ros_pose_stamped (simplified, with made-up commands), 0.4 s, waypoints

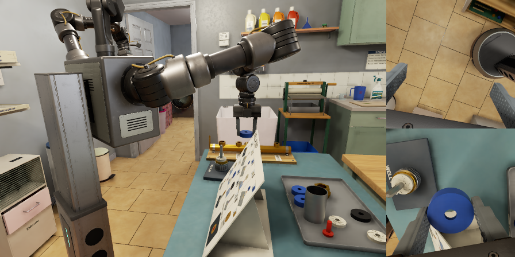R 494 -287 201, 1 0 -100, 60 -80 0, 54. L 377 434 462, 14 -14 -98, -72 -70 0, 110. Base. Camera -309 -820 490, 66 71 -27, 73 -69 -3
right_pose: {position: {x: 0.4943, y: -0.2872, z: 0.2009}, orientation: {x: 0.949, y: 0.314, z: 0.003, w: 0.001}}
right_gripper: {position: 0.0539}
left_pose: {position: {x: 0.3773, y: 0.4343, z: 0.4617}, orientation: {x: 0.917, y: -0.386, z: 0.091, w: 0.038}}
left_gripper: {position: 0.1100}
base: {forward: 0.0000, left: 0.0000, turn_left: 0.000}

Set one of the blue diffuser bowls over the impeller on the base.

right_pose: {position: {x: 0.4501, y: -0.2002, z: 0.1800}, orientation: {x: 0.949, y: 0.314, z: 0.000, w: -0.004}}
right_gripper: {position: 0.0480}
left_pose: {position: {x: 0.3777, y: 0.4343, z: 0.4616}, orientation: {x: 0.917, y: -0.386, z: 0.092, w: 0.038}}
base: {forward: 0.0002, left: 0.0000, turn_left: 0.000}
